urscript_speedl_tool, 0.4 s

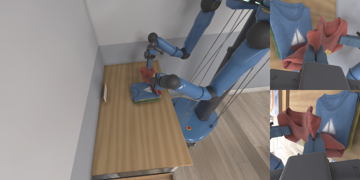R 61 604 726, -18 64 -74, -36 66 66, 5. L 77 604 592, -35 64 68, 20 -66 72, 8. Base. Camera 815, -5 76 65, 100 6 0

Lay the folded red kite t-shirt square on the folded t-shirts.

speedl(in_tool([-0.023, 0.010, 0.010, 0.01, -0.01, -0.03]), a=5) # right
rq_move(255) # right
speedl(in_tool([-0.024, -0.009, 0.009, 0.01, 0.02, -0.02]), a=5) # left
rq_move(242) # left
set_base([0.000, 0.000, 0.000])
